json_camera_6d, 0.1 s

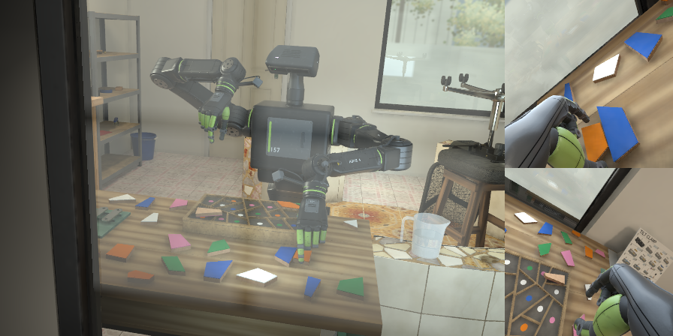R -109 -94 1453, -5 96 28, -50 22 -84, 22, tips 15 21 125, 15 72 126, 7 43 74, -10 41 66, -22 39 59. L 129 214 1221, -5 96 27, 18 -26 95, 43, tips 15 -7 124, 15 -86 126, 6 -44 74, -10 -41 66, -22 -39 60. Base. Camera 559, 5 -96 -28
{"right": {"position": [-0.109, -0.094, 1.453], "rotation": [0.866, 0.177, -0.468, -0.498, 0.217, -0.840], "gripper": 0.022, "thumb": [0.015, 0.021, 0.125], "index": [0.015, 0.072, 0.126], "middle": [0.007, 0.043, 0.074], "ring": [-0.010, 0.041, 0.066], "little": [-0.022, 0.039, 0.059]}, "left": {"position": [0.129, 0.214, 1.221], "rotation": [-0.983, -0.093, 0.161, 0.181, -0.262, 0.948], "gripper": 0.043, "thumb": [0.015, -0.007, 0.124], "index": [0.015, -0.086, 0.126], "middle": [0.006, -0.044, 0.074], "ring": [-0.010, -0.041, 0.066], "little": [-0.022, -0.039, 0.060]}, "base": [0.000, 0.000, 0.000]}

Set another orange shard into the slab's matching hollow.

{"right": {"position": [-0.108, -0.093, 1.453], "rotation": [0.866, 0.178, -0.468, -0.498, 0.218, -0.839], "gripper": 0.022, "thumb": [0.015, 0.021, 0.125], "index": [0.015, 0.072, 0.126], "middle": [0.007, 0.043, 0.074], "ring": [-0.010, 0.041, 0.065], "little": [-0.021, 0.040, 0.059]}, "left": {"position": [0.130, 0.220, 1.223], "rotation": [-0.983, -0.093, 0.160, 0.179, -0.261, 0.949], "gripper": 0.039, "thumb": [0.015, -0.010, 0.124], "index": [0.015, -0.084, 0.126], "middle": [0.006, -0.044, 0.074], "ring": [-0.010, -0.041, 0.065], "little": [-0.021, -0.039, 0.060]}, "base": [0.000, 0.000, 0.000]}
